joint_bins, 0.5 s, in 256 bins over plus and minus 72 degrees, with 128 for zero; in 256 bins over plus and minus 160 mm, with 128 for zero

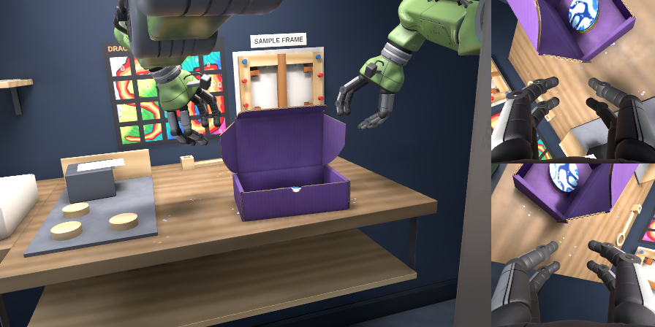R joints 10 0 63 39 58 -102 -15, 637 -180 177, 35 39 -85, 68 52 52, 45, tips 19 -30 146, 18 31 146, -18 31 147, -18 -30 146. L joints 10 5 65 30 59 -100 -21, 647 181 176, 33 -41 -85, -65 56 -52, 45, tips 18 30 146, 18 -30 147, -18 -30 146, -18 30 147. Torso joints 806. Base. Camera -193 231 320, 95 -16 -26, -18 -98 -6

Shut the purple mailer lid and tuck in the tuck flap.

115 121 132 133 121 134 138 91 128 128 128 128 128 128 128 128 128 128 128 128 117 119 133 133 123 133 137 91 128 128 128 128 128 128 128 128 128 128 128 128 128 128 128 128
